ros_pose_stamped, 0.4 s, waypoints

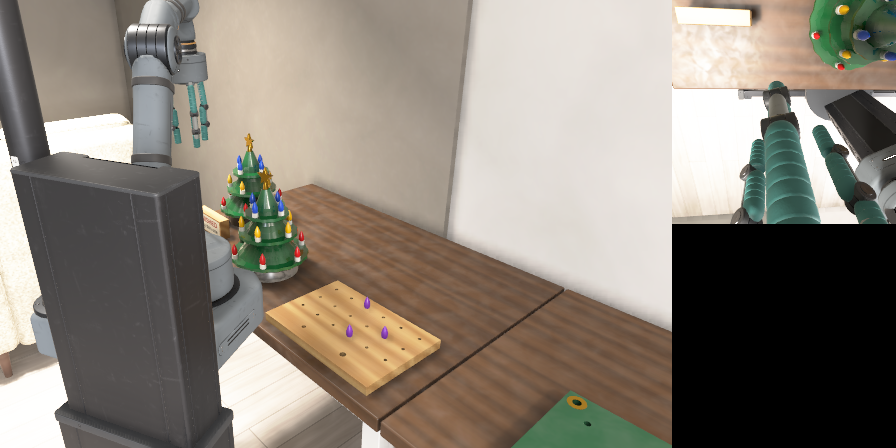R 466 270 321, 0 -2 -100, 30 -95 2, 60. Base. Camera -592 -502 664, 85 32 -41, 36 -93 1
pose: {position: {x: 0.4661, y: 0.2697, z: 0.3213}, orientation: {x: 0.989, y: 0.151, z: 0.000, w: 0.009}}
gripper: {position: 0.0599}
base: {forward: 0.0000, left: 0.0000, turn_left: 0.000}

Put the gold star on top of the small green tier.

pose: {position: {x: 0.4662, y: 0.2751, z: 0.3134}, orientation: {x: 0.989, y: 0.151, z: 0.003, w: 0.005}}
